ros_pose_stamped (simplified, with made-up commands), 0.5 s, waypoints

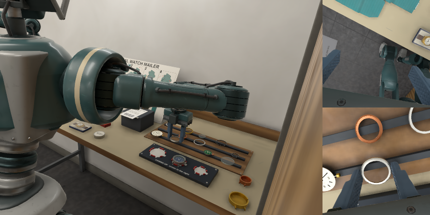R 409 -329 36, 0 0 -100, -26 -97 0, 46. L 342 293 224, 0 0 -100, 0 -100 0, 110. Base. Camera -388 -502 486, 89 27 -37, 32 -95 7
right_pose: {position: {x: 0.4086, y: -0.3286, z: 0.0362}, orientation: {x: -0.991, y: 0.131, z: 0.001, w: 0.002}}
right_gripper: {position: 0.0463}
left_pose: {position: {x: 0.3419, y: 0.2928, z: 0.2242}, orientation: {x: 1.000, y: 0.000, z: 0.000, w: 0.000}}
left_gripper: {position: 0.1100}
base: {forward: 0.0000, left: 0.0000, turn_left: 0.000}

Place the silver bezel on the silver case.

right_pose: {position: {x: 0.3135, y: -0.3652, z: 0.0484}, orientation: {x: -0.991, y: 0.131, z: 0.002, w: 0.002}}
right_gripper: {position: 0.0415}
left_pose: {position: {x: 0.3417, y: 0.2929, z: 0.2244}, orientation: {x: 1.000, y: 0.000, z: 0.000, w: 0.000}}
